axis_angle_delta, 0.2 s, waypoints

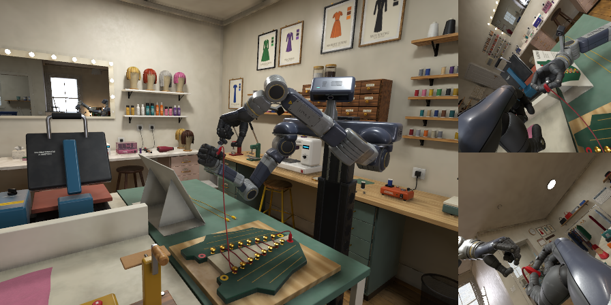R 597 -138 1230, 17 98 13, 84 -21 50, 0, tips 17 37 107, 19 56 108, 7 45 63, -10 43 56, -22 42 51. L 627 -66 1262, 30 -13 -94, -3 99 -15, 10, tips 17 -29 106, 18 -65 108, 6 -43 74, -10 -40 66, -22 -39 59. Base. Camera 1197 527 1380, -69 -71 -17, -72 69 3

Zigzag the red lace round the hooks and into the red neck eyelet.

right position: 0.7 1.1 -1.6; rotation: -0.83 -0.44 0.34 0.5; gripper: 0.0; thumb: 0.3 2.1 -1.5; index: 0.4 -2.0 -1.5; middle: 0.0 -0.1 0.2; ring: 0.0 -0.1 0.0; little: 0.0 0.0 0.0
left position: 0.4 -3.4 0.5; rotation: 0.25 -0.58 -0.77 9.1; gripper: 0.9; thumb: -0.1 0.1 -0.1; index: 0.0 0.0 0.0; middle: 0.0 0.0 -0.1; ring: 0.0 0.0 0.0; little: 0.0 0.0 0.0
base: 0.0 0.0 0.0
